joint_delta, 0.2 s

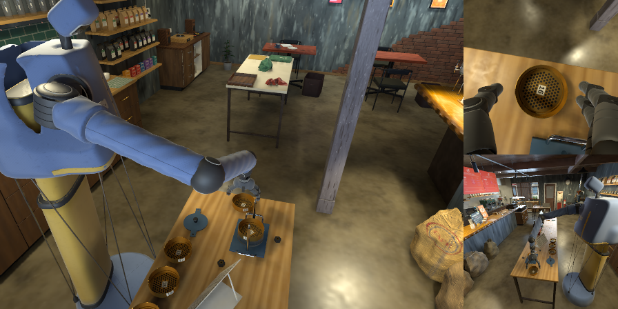R joints 74 24 -105 86 -46 -6 159, 780 52 84, 7 38 -92, 98 -19 -1, 144, tips 0 -84 177, 15 82 178, -15 82 179. Torso joints 918. Base. Camera 585 -1206 1146, 8 84 -53, 100 -8 3

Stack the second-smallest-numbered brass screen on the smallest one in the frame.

R488495498482508504482499t500500500i500499500m500499500 B500500500
